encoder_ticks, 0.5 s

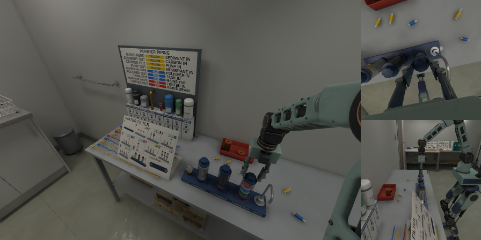R joints -2 20 5 110 -3 50 6, 475 48 206, 0 0 -100, 4 -100 0, 51. Torso joints 384. Base. Camera 0 174 741, 75 37 -55, 44 -90 0
2028,2280,2109,3295,2018,2617,2120,51,384,0,0,2048

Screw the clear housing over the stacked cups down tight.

2145,2287,2248,3297,1956,2620,1453,51,384,0,0,2048
